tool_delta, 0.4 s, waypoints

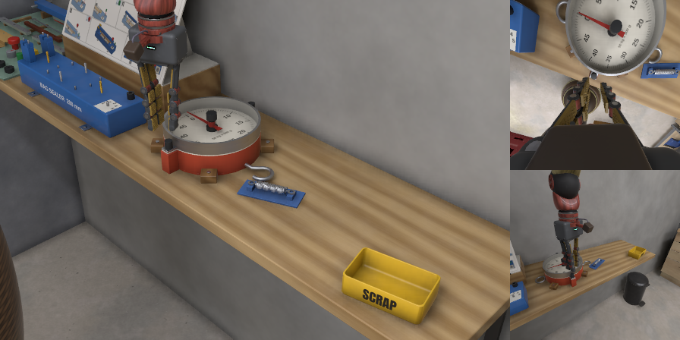R -171 599 1095, -1 100 -1, 94 0 -35, 23. Camera 723, 0 55 84, 100 0 0

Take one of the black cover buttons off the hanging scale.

R505497545500500500500
